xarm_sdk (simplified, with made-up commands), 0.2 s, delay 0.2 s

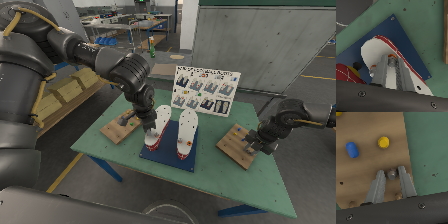R 468 -364 31, 0 0 -100, -65 -76 0, 25. L 410 150 170, 0 0 -100, 80 60 0, 16. Base. Camera 131 13 593, 70 12 -71, 16 -99 0
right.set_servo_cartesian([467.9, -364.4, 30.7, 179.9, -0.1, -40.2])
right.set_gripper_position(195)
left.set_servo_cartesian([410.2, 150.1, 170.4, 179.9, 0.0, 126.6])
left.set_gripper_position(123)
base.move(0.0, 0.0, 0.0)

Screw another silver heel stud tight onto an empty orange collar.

right.set_servo_cartesian([467.8, -364.5, 30.6, 180.0, -0.1, -40.2])
left.set_servo_cartesian([410.3, 149.9, 170.2, 179.9, 0.1, 108.9])
left.set_gripper_position(1)
